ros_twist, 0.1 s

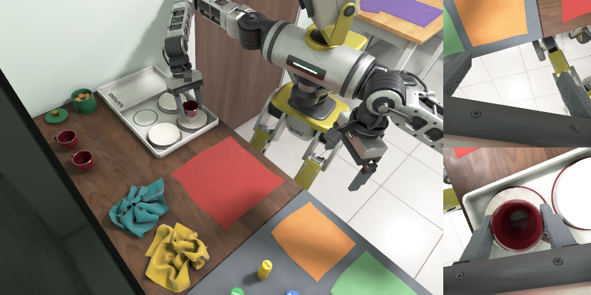R 279 -283 71, 13 39 -91, 95 -30 0, 57. L 303 218 222, 0 0 -100, -63 -78 0, 110. Base. Camera 813 236 750, -53 -38 -76, -63 78 5

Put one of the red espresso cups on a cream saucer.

right_twist: {linear: {x: -0.011, y: -0.001, z: -0.006}, angular: {x: 0.00, y: 0.00, z: 0.00}}
right_gripper: {position: 0.053}
left_twist: {linear: {x: 0.000, y: 0.000, z: 0.000}, angular: {x: 0.00, y: 0.00, z: 0.00}}
left_gripper: {position: 0.110}
cmd_vel: {linear: {x: 0.000, y: 0.000}, angular: {z: 0.00}}
